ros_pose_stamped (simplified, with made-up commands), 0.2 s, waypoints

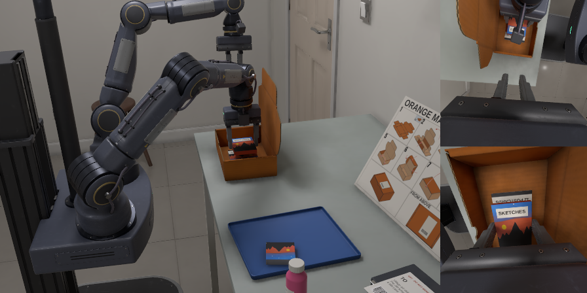R 476 112 61, 0 0 -100, 100 0 0, 70. L 482 285 240, -4 -21 -98, -100 -5 6, 22. Base. Camera 273 -1359 733, 8 91 -42, 99 -11 -6
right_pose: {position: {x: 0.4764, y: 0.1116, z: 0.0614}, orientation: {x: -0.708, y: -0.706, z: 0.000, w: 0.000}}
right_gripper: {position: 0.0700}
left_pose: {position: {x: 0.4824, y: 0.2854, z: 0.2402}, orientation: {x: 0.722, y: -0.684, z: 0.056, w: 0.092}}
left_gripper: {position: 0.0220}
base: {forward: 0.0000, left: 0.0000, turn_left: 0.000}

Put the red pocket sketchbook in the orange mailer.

right_pose: {position: {x: 0.4766, y: 0.1092, z: 0.0307}, orientation: {x: -0.710, y: -0.704, z: -0.002, w: 0.001}}
right_gripper: {position: 0.0652}
left_pose: {position: {x: 0.4823, y: 0.2846, z: 0.2405}, orientation: {x: 0.724, y: -0.681, z: 0.058, w: 0.094}}
base: {forward: 0.0001, left: -0.0007, turn_left: 0.000}
